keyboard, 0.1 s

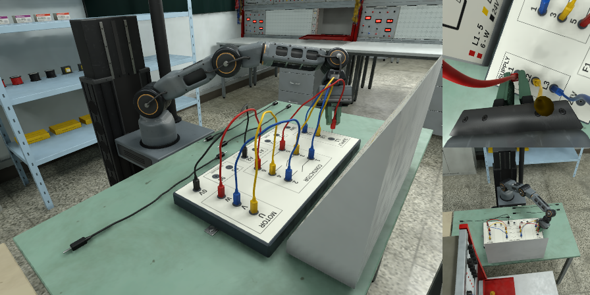R 329 339 800, -10 82 -56, -98 0 18, 12. Base. Camera 431, -2 46 89, 100 5 0

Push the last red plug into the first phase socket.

> f4 k1 x12
